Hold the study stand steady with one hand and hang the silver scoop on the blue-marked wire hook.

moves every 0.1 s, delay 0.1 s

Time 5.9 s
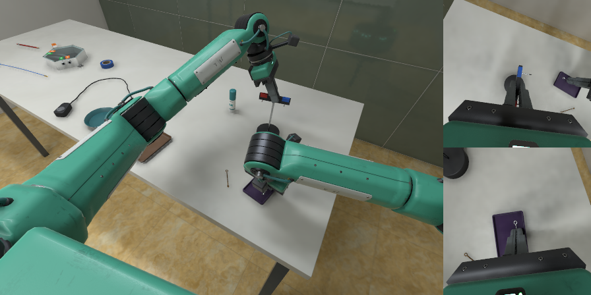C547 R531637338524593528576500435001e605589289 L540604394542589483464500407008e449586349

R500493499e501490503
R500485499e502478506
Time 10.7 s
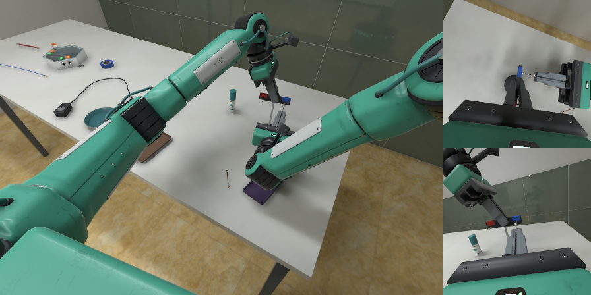C547 R543606382536492593593500464001e568533304 L540604394542589483464500407008e449586349

R500499499
R500499499
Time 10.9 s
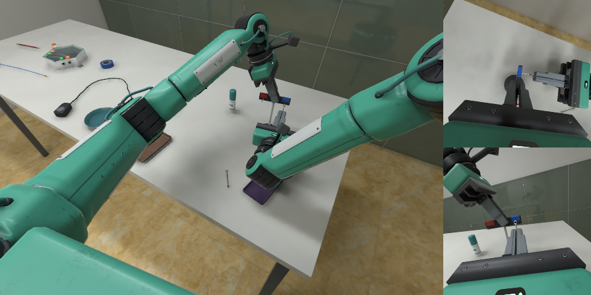C547 R543606383536492593593500464001e568533304 L540604394542589483464500407008e449586349

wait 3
R501499500
R501500500
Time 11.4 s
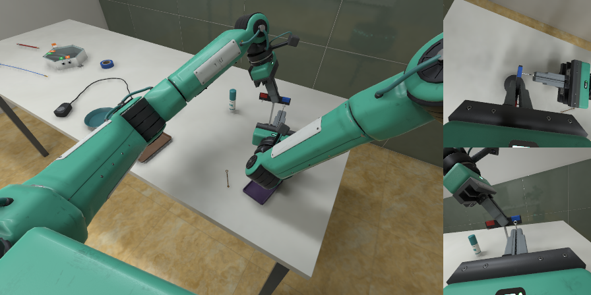C547 R543606383536492593593500464001e568533304 L540604394542589483464500407008e449586349

R501501501
R501502502
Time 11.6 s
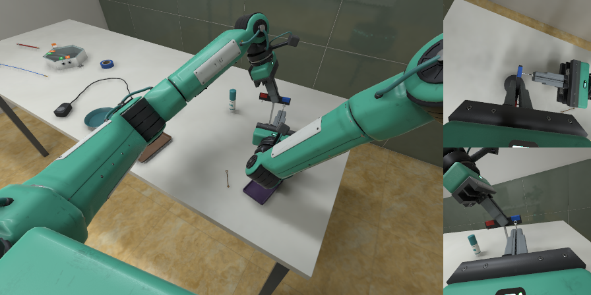C547 R543607383536492593593500464001e568534304 L540604394542589483464500407008e449586349

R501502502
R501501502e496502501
